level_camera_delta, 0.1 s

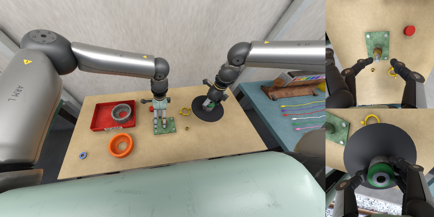R 268 523 372, 0 100 0, 81 0 58, 51, tips 0 -32 144, 23 27 146, 0 37 147, -23 27 146. L -16 556 345, 0 100 1, -1 -1 100, 40, tips 0 35 144, 23 -101 131, 0 -23 145, -23 -103 129. Base. Head -7 56. Camera 741, 0 83 55, 100 0 0

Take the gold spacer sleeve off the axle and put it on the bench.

R500499500500500500485t500535486i500484496m500472493r500482494 L526522494498487499506t500498500i500498498m500493502r500500501 B500500500 E500500
